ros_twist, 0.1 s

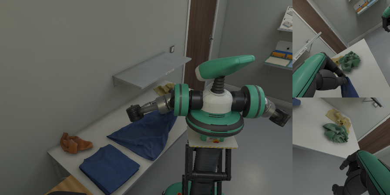R 463 -188 150, 7 3 -100, 86 50 8, 25, tips 15 19 124, 15 75 126, 6 44 74, -10 41 66, -21 39 60. L 391 155 254, 30 -14 -94, -87 37 -33, 0, tips 15 -41 126, 16 -54 126, 6 -45 63, -10 -43 56, -22 -42 51. Base. Camera -1038 305 1170, 84 8 -53, 8 -100 -2

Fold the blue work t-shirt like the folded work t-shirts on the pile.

right_twist: {linear: {x: 0.000, y: -0.047, z: 0.001}, angular: {x: 0.00, y: 0.00, z: 0.00}}
right_gripper: {position: 0.025}
right_thumb: {thumb_x: 0.000, thumb_y: 0.000, thumb_z: 0.000}
right_index: {index_x: 0.000, index_y: 0.000, index_z: 0.000}
right_middle: {middle_x: 0.000, middle_y: 0.000, middle_z: 0.000}
right_ring: {ring_x: 0.000, ring_y: 0.000, ring_z: 0.000}
right_little: {little_x: 0.000, little_y: 0.000, little_z: 0.000}
left_twist: {linear: {x: 0.026, y: -0.145, z: -0.016}, angular: {x: 0.04, y: 0.10, z: 0.00}}
left_gripper: {position: 0.000}
left_thumb: {thumb_x: 0.000, thumb_y: 0.000, thumb_z: 0.000}
left_index: {index_x: 0.000, index_y: 0.000, index_z: 0.000}
left_middle: {middle_x: 0.000, middle_y: 0.000, middle_z: 0.000}
left_ring: {ring_x: 0.000, ring_y: 0.000, ring_z: 0.000}
left_little: {little_x: 0.000, little_y: 0.000, little_z: 0.000}
cmd_vel: {linear: {x: 0.000, y: 0.000}, angular: {z: 0.00}}
